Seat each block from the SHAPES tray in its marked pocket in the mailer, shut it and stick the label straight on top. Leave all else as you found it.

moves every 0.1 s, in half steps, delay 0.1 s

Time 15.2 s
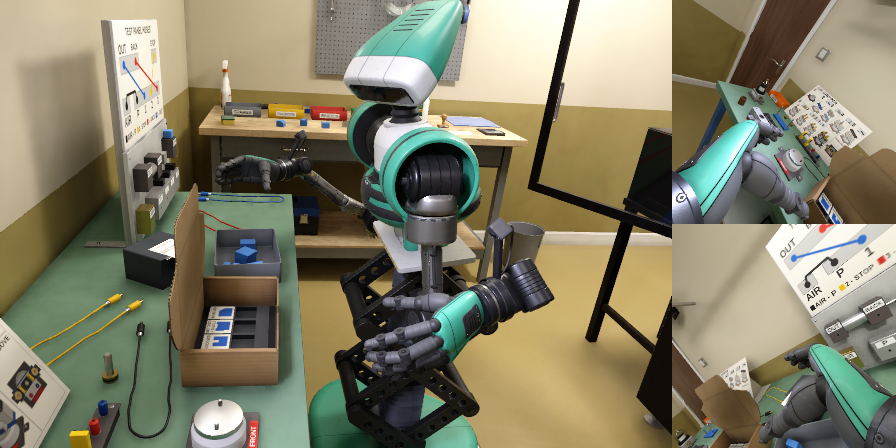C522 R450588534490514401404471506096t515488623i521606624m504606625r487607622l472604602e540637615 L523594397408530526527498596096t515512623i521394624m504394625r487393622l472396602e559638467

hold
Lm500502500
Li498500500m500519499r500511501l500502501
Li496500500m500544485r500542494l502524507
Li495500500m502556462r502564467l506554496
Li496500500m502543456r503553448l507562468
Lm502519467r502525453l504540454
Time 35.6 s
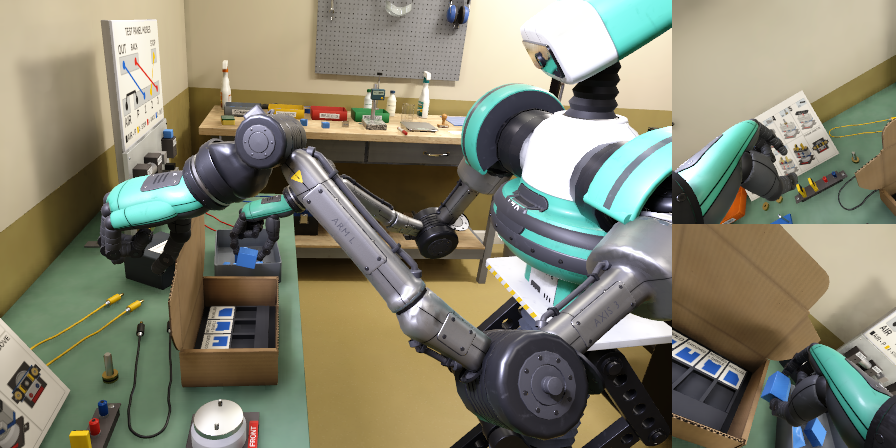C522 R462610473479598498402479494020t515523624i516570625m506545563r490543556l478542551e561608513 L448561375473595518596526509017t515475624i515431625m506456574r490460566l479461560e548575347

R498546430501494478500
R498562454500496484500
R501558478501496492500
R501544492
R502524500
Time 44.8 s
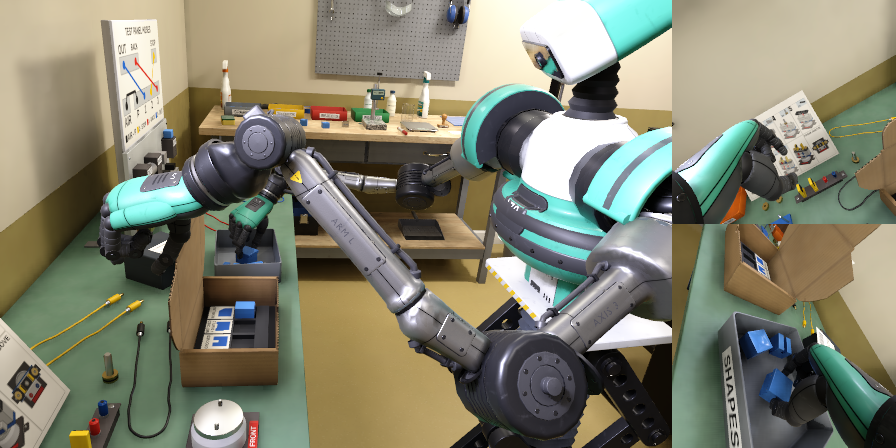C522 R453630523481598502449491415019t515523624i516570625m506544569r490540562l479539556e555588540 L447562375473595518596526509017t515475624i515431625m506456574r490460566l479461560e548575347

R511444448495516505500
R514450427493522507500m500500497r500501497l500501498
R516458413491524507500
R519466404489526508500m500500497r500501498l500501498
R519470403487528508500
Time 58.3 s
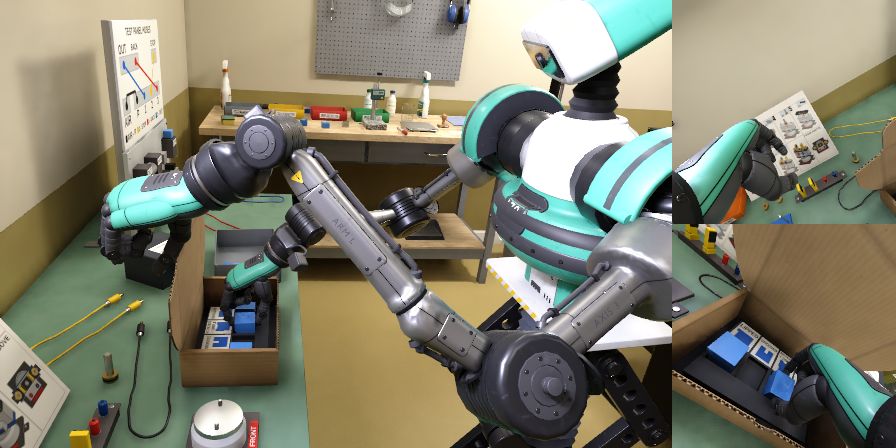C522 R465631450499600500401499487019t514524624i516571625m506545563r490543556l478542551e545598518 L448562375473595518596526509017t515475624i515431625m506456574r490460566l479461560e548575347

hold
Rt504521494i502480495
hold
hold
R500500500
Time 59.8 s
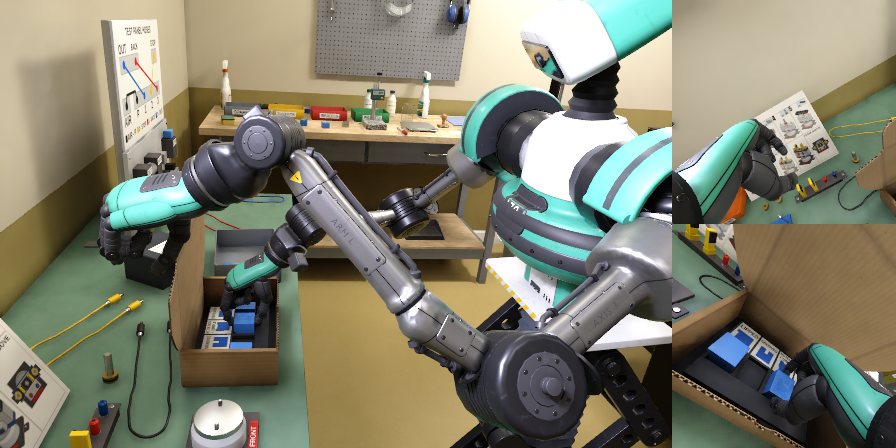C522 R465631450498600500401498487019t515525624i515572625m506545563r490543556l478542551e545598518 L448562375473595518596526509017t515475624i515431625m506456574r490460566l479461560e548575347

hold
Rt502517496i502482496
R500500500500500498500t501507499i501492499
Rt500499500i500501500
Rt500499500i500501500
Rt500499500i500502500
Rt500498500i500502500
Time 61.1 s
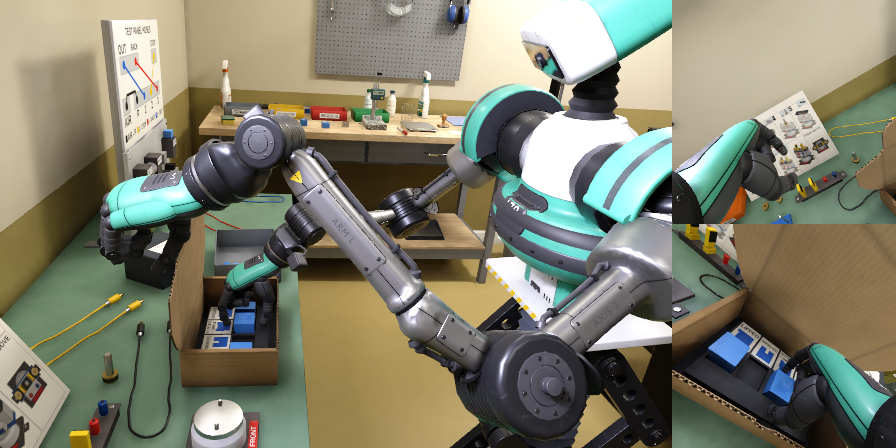C522 R465632450499600500401499487035t515513624i515581625m506544570r490541561l478540555e545598517 L448562375473595518596526509017t515475624i515431625m506456574r490460566l479461560e548575347

Rr500500502l501499504
Rr500500502l500500502
Rm500500501r500500502
R501484504500498502500r500500502
R501466508501496504500r500500502
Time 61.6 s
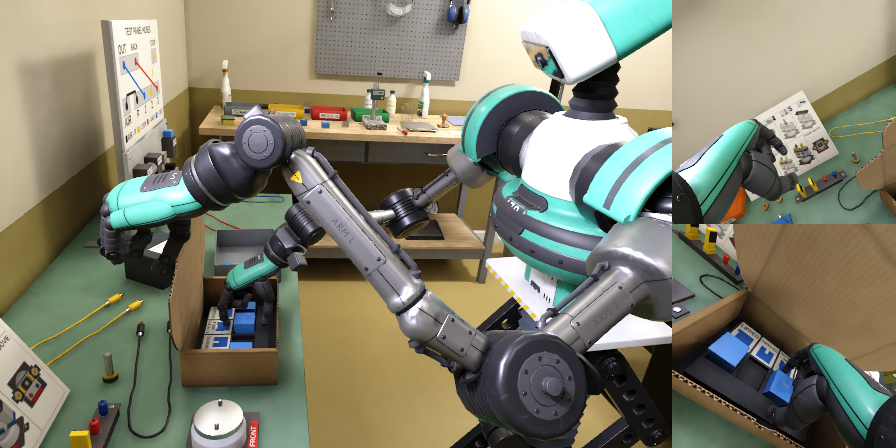C522 R465630450498600500401498486035t515512624i515581625m506543574r490540564l478539559e545598518 L447562375473595518596526509017t515475624i515431625m506456574r490460566l479461560e548575347

R500452518499488508500
R502444528500480514500
R503444538500474518500
R500448544500472518500
R499452551502470518500
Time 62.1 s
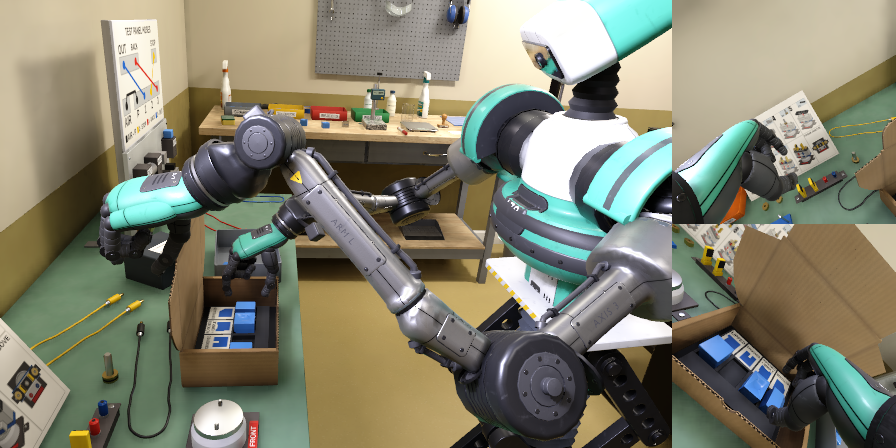C522 R465616459485599499406485468035t515512624i515581625m506544574r490540566l478539559e548592530 L448562375473595518596526509017t515475624i515431625m506456574r490460566l479461560e548575347

R497456555502470518500
R492462562504468516500
R489466570506468513500
R485474579509468509500
R479484586511468507500
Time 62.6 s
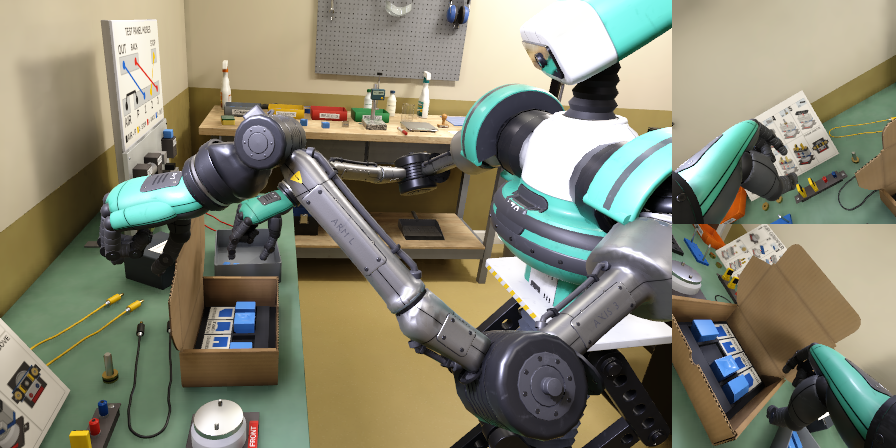C522 R463607474473596498421476444035t515512624i515581625m506544574r490540566l478539559e554582545 L448562375473595518596526509017t515475624i515431625m506456574r490460566l479461560e548575347

R476492588511468505500
R476502586510468503500
R474514578512466498500
R475524568512466496500
R477530556509466495500
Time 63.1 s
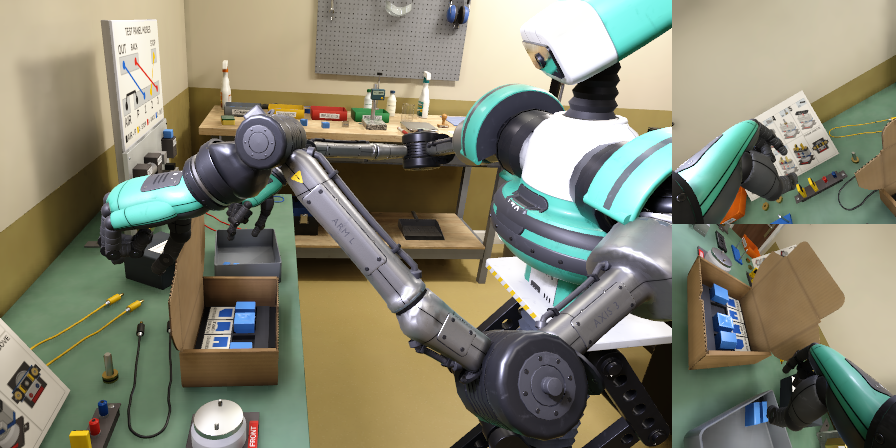C522 R455608499471596499445483418035t515512624i515581625m506544574r490540566l478539559e557570554 L448562375473595518596526509017t515475624i515431625m506456574r490460566l479461560e548575347

R478534547507466493500
R481538539505464493500
R482542533505464493500
R483544527505468493500
R485542520505472493500
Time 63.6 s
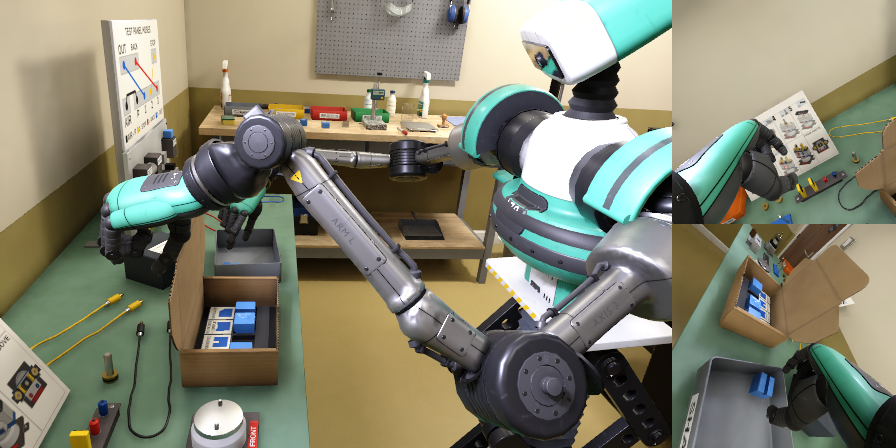C522 R450619509478597495473489404035t515512624i515581625m506544574r490540566l478539559e546575544 L448562375473595518596526509017t515475624i515431625m506456574r490460566l479461560e548575347

R488540516503478494500
R493534511501484496500
R497522505
R500508502502498500500
hold
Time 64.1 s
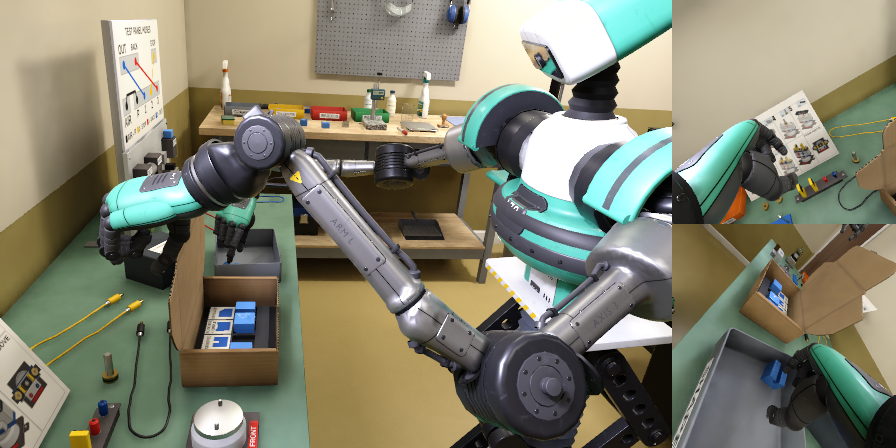C522 R449626511482598493485491402035t515512624i515581625m506544574r490540566l478539559e540576538 L447562375473595518596526509017t515475624i515431625m506456574r490460566l479461560e548575347

hold
R498504500
R498512500
R498514500502502502500
R500512502
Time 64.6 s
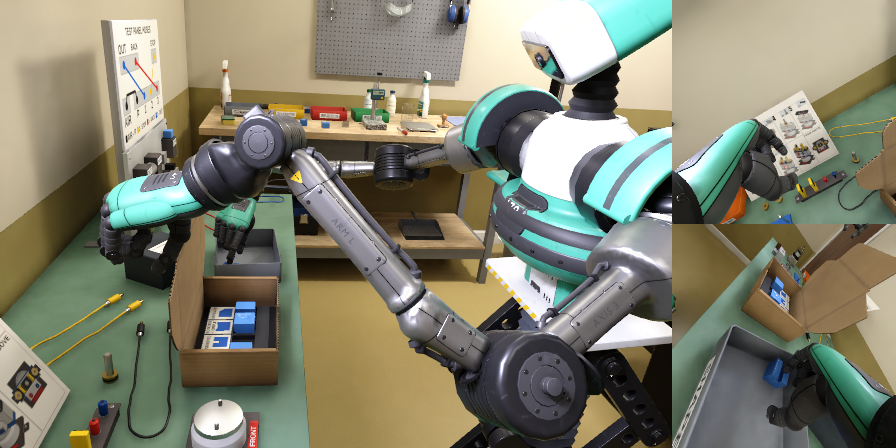C522 R448628511482598494485491402035t515512624i515581625m506544574r490540566l478539559e539576537 L447562375473595518596526509017t515475624i515431625m506456574r490460566l479461560e548575347

hold
R500506502
Ri500499500
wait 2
R499504508
R498504514i501498500
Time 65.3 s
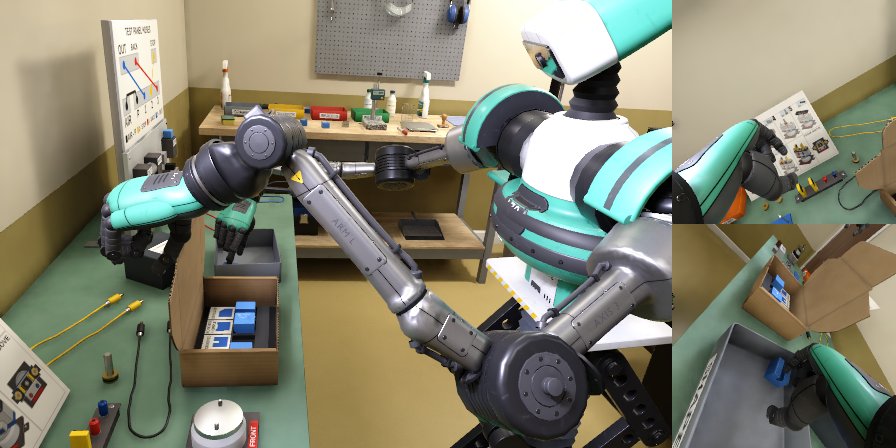C522 R448629512481598494485491402036t515512624i515582625m506544574r490540566l478539559e540577537 L448562375473595518596526509017t515475624i515431625m506456574r490460566l479461560e548575347

R496504517
R498504518
R498504518
R497504519i501496500
R497502519
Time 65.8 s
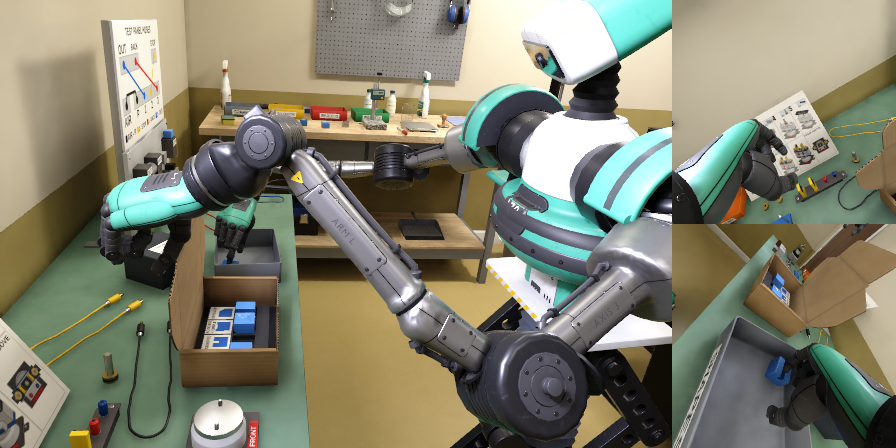C522 R448629516481598494485491402036t515512624i515583625m506544574r490540566l478539559e539576537 L448562374473595518596526509017t515475624i515431625m506456574r490460566l479461560e548575347

R498502518
R498502516i500496500
R498502516i500497501
R498494512
R499486504
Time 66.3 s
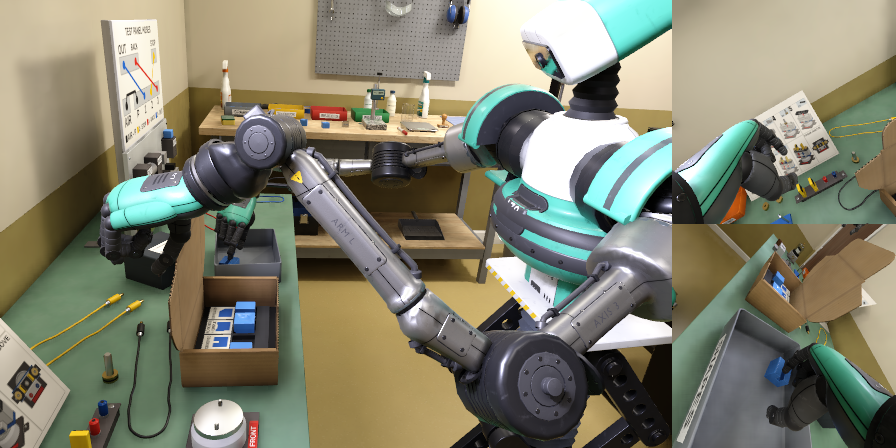C522 R447629520481598494484491402035t515512624i515580626m506544574r490540566l478539559e537574536 L448562375473595518596526509017t515475624i515431625m506456574r490460566l479461560e548575347

R498484482i499500500
R497488460i500502499
R497494452
R498498458
R499498476i500501500
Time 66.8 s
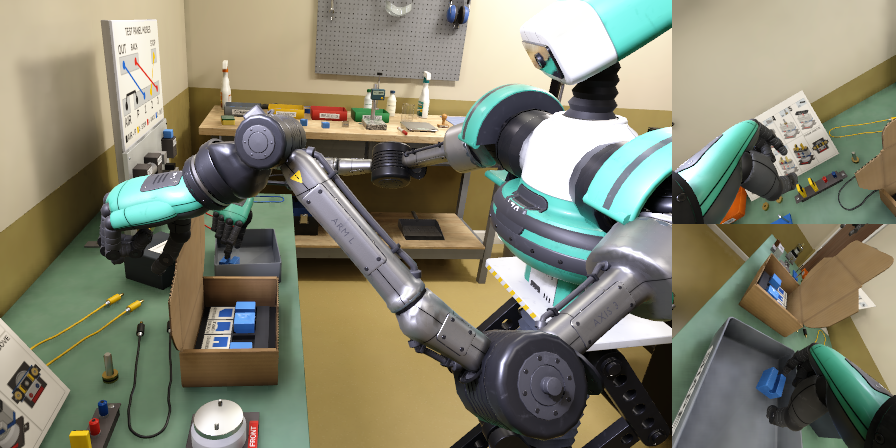C522 R446626514482598495484492402035t515512624i515580625m506544574r490540566l478539559e538575536 L448562375473595518596526509017t515475624i515431625m506456574r490460566l479461560e548575347

R499498492
hold
hold
R496510503498500500500
R492522503498502500500
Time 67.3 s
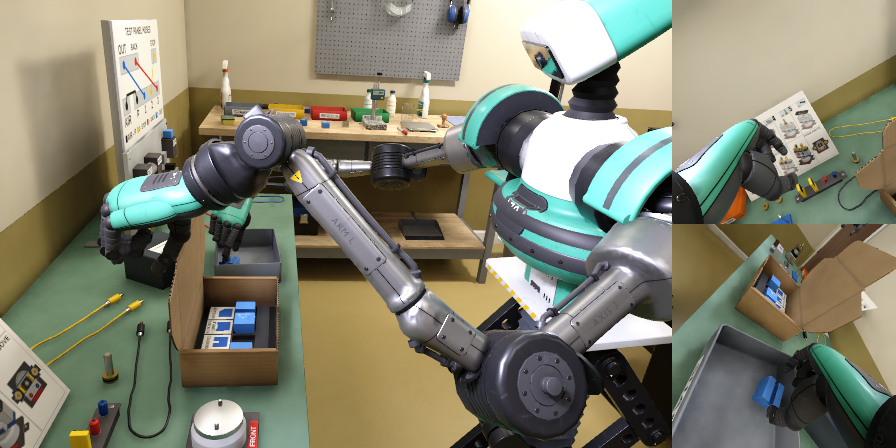C522 R446627511481598494485491402035t515512624i515581625m506544574r490540566l478539559e537576535 L448561375473595518596526509017t515475624i515431625m506456574r490460566l479461560e548575347

R494528501
R500526500
R502516500
hold
hold
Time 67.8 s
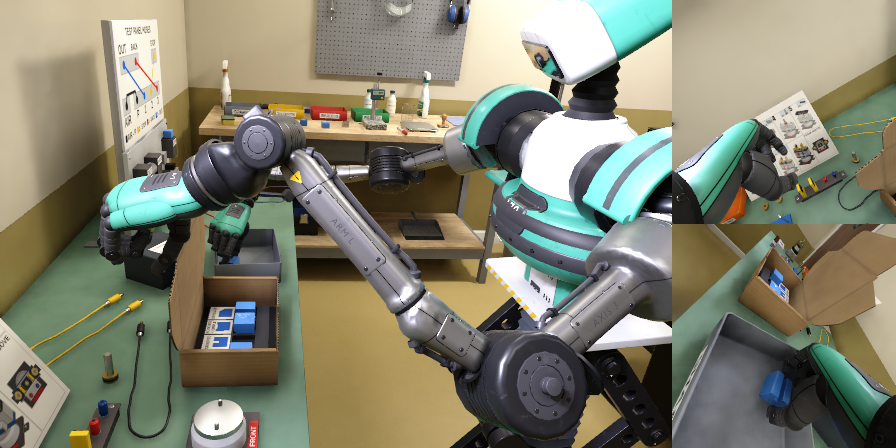C522 R445632511481598494484491402035t515512624i515581625m506544574r490540566l478539559e536577533 L448562375473595518596526509017t515475624i515431625m506456574r490460566l479461560e548575347

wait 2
Rt500506500i500494500
Rt500512500i500489500
Rt500512500i500488500
Rt500503500i500497500
Rt501508498i501492498m500500498r500500498l501500498
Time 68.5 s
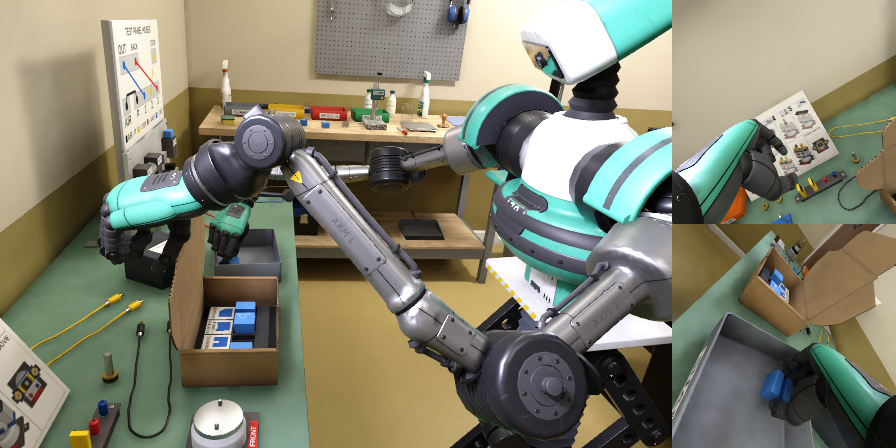C522 R445632511481598494484491402021t515522624i515572626m506544574r490540566l478539559e536577533 L448562375473595518596526509017t515475624i515431625m506456574r490460566l479461560e548575347

Rt501516496i502484496m500500497r500500497
Rt501520495i502481495l501500497
Rm500500497r500500497
R502488500t501520495i502481495m500500497r500500497l500500498
R502470498m500500497l500500498
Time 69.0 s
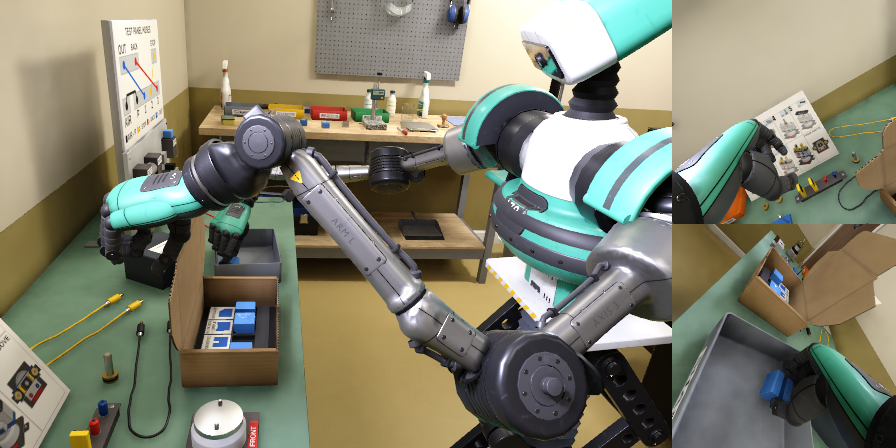C522 R445631511481598494484491402018t515524624i516569625m506544570r490540561l479540556e536577533 L448562375473595518596526509017t515475624i515431625m506456574r490460566l479461560e548575347

R509452491498508502500t502520495m500500497r500500497l500500498e521490533
R521438477497518505500
R535438463497526505500m500500497r500501497l500501498
R542444452495532507500
R545452443493534509500m500500497l500501498
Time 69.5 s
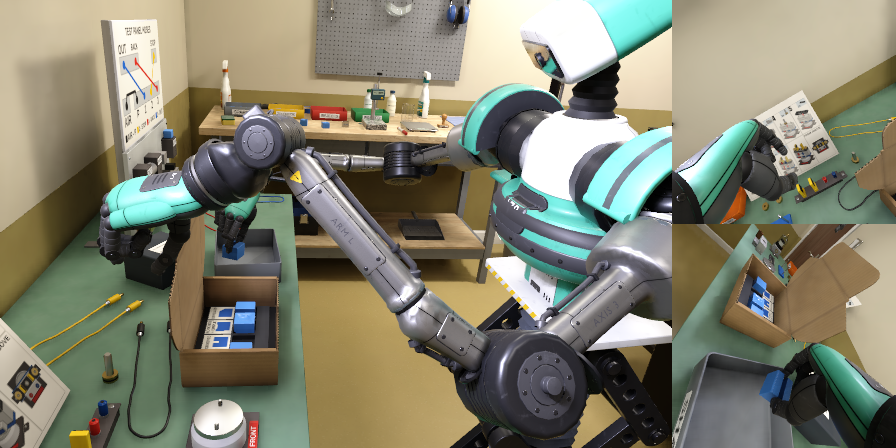C522 R450618505478597496469489405017t515524624i515569625m507544566r491541558l479540553e545575543 L448562375473595518596526509017t515475624i515431625m506456574r490460566l479461560e548575347

R544458439491532507500r499501499l500501498
R542460436491532507500
R539460430491534507500m500501498r499501499l500501499
R533470421490534503500
R524480412490534499500
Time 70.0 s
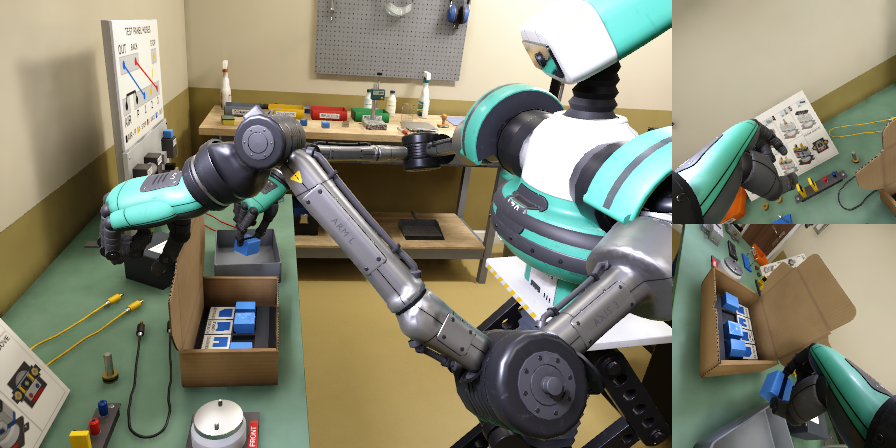C522 R462606485470595499440480423018t515524624i515569625m507544563r490542556l478542551e558570554 L448562375473595518596526509017t515475624i515431625m506456574r490460566l479461560e548575347

R516494409492534497500
R508506414495536497500
R505514421497536494500
R504518425499536494500
R504522429501536494500
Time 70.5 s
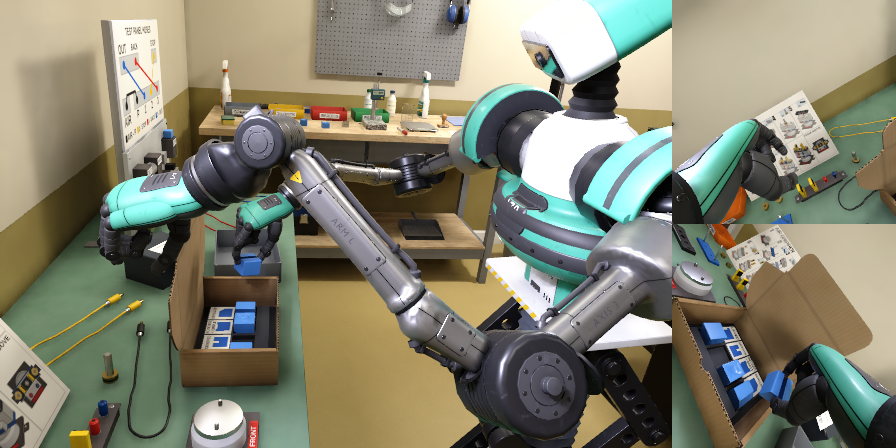C522 R464608463474597504417480448018t515524624i515569625m507545562r490542556l478542551e549586538 L447562375473595518596526509017t515475624i515431625m506456574r490460566l479461560e548575347

R505526431503536492500
R505528433503534492500
R503530435505534491500
R503534437505534493500
R504538441503530494500
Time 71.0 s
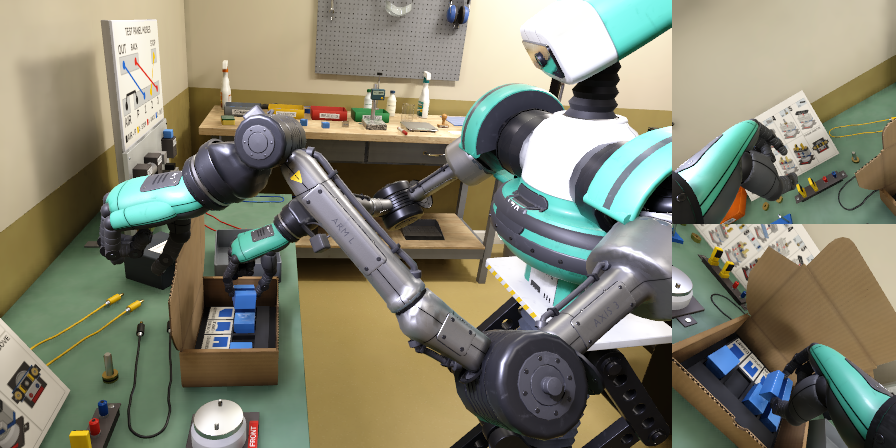C522 R465615447484598513404488474018t515524624i515569625m507545562r490542556l478542551e541594519 L447562375473595518596526509017t515475624i515431625m506456574r490460566l479461560e548575347

R504542457501522496500
R503542477502514498500
R503532492e500504488
R502514498
R500502500500500500500
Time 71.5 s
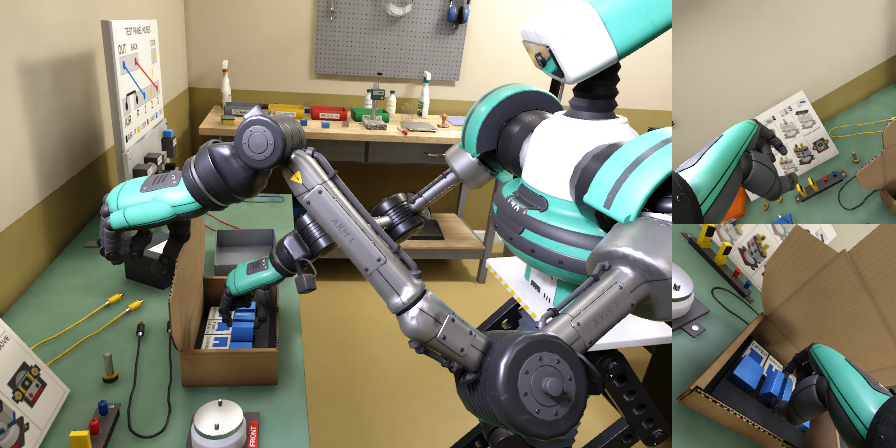C522 R466625439489598516401491488018t515524624i515569625m507545562r490542556l478542551e539597506 L448562375473595518596526509017t515475624i515431625m506456574r490460566l479461560e548575347

hold
hold
R502500498500500498500
R502504498501500494500
R500506498
R500506498
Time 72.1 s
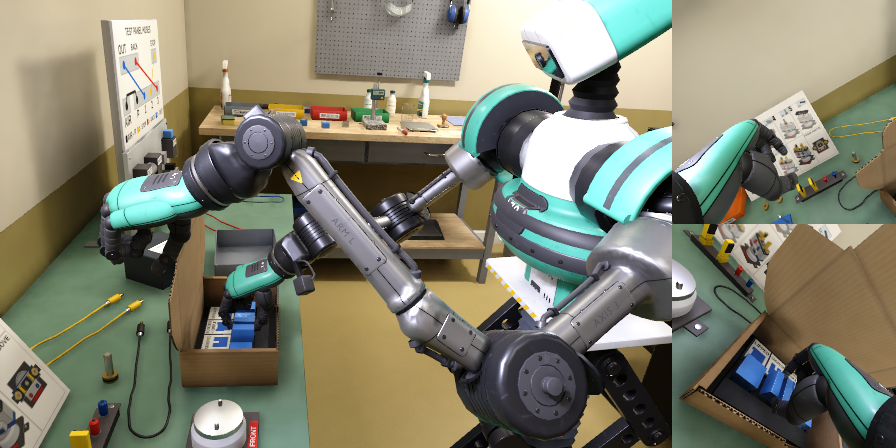C522 R466626438492598517401494489018t515524624i515569625m507545562r490542556l478542551e539597504 L448562375473595518596526509017t515475624i515431625m506456574r490460566l479461560e548575347

R500506500
R500508502
R500508502
R502506500
R502506500
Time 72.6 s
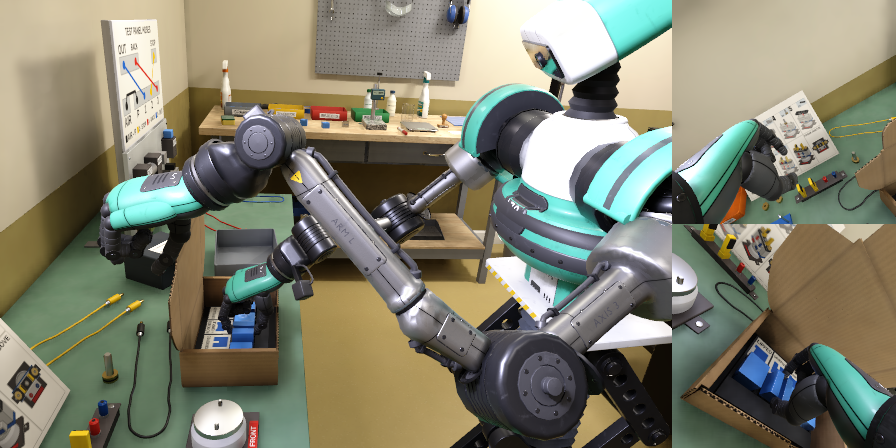C522 R466628438492598517401494489018t515524624i515569625m507545562r490542556l478542551e540598504 L448562375473595518596526509017t515475624i515431625m506456574r490460566l479461560e548575347

R500508500
R500510500
R500510500
R500508500
R502508500
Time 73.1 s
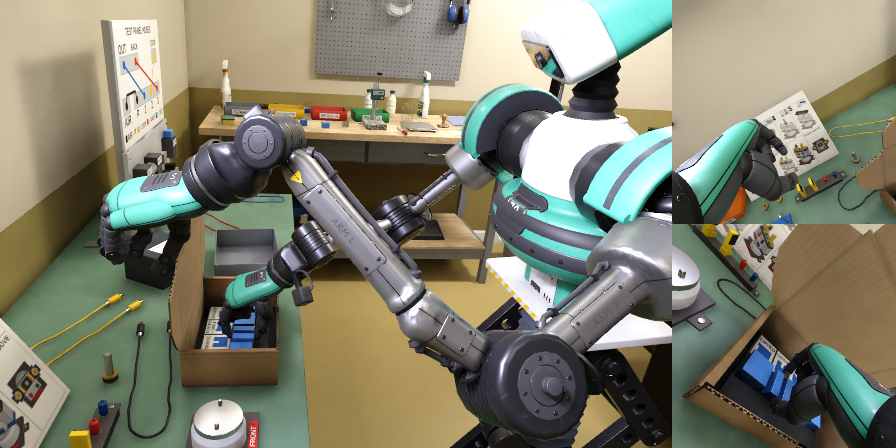C522 R466631438492598517401494489018t515524624i515569625m507545562r490542556l478542551e540598504 L448562375473595518596526509017t515475624i515431625m506456574r490460566l479461560e548575347

R502506500
R502506500
hold
hold
R500500500
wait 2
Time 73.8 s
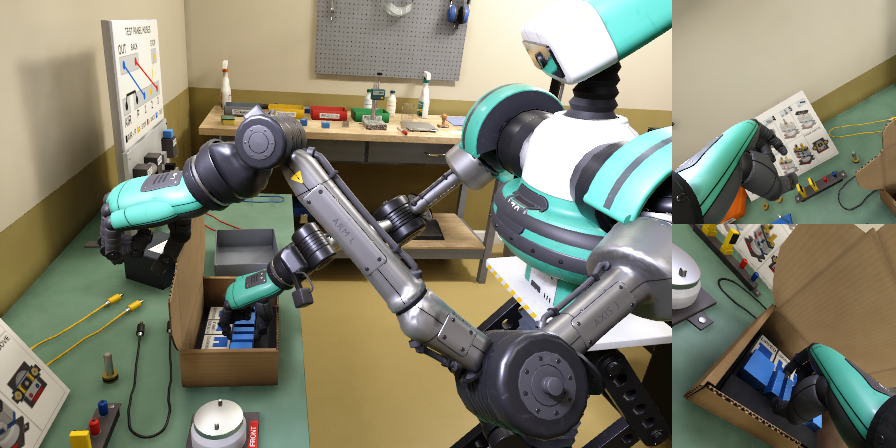C522 R466631438492598517401494489017t515525624i515569625m507545562r490542556l478542551e540598504 L448562375473595518596526509017t515475624i515431625m506456574r490460566l479461560e548575347

hold
R500500500
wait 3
Rt502514497i501487497r500501500
R500504500t501504499i501496499r500501500
R502506500t500499500i500501500r500499500
Rt500499500i500501500r500499500
Rt500498500i500501500
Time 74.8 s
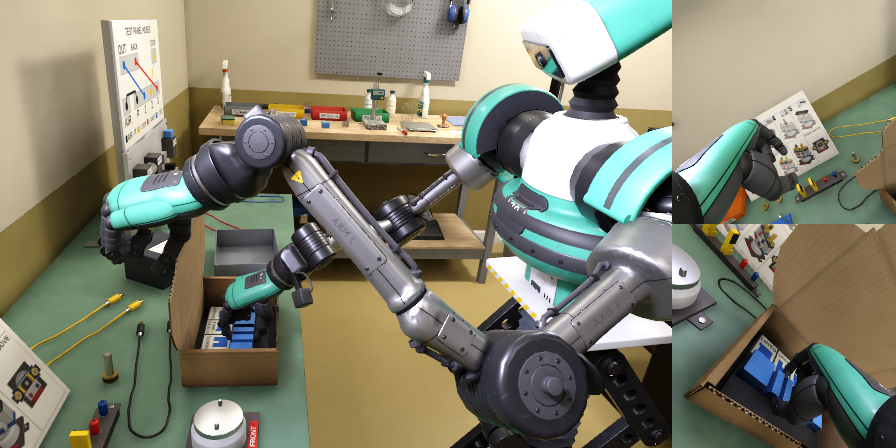C522 R466631438492598517401494489020t514523624i515571625m507545562r490542556l478542551e540598504 L448561375473595518596526509017t515475624i515431625m506456574r490460566l479461560e548575347

Rt500497500i500501500
Rt501493500i501505500m500499502r500500502l500499501
R500502502t501492500i500506500m500499506r500500504l501498503
Rt501492500m500500507r500499503l501497504
Rt502493501i500502500m500501507r500499506l501499505
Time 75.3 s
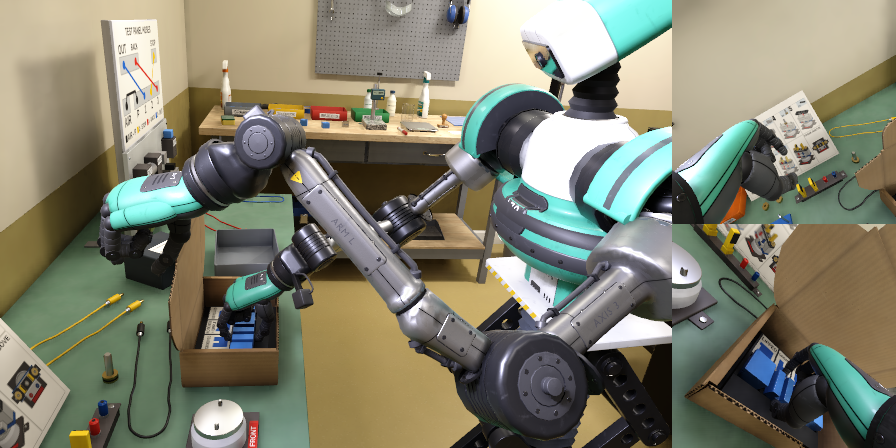C522 R466632438492598517401494489026t514519624i515576625m507544565r490541558l478541552e541598504 L448562375473595518596526509017t515475624i515431625m506456574r490460566l479461560e548575347

Rt501494501m500500506
Rr500500504l500499503
R502498500m500499503r500500502l500500502
R503484504498502498500t502496501r500500502l500500502
R501464508494504499500
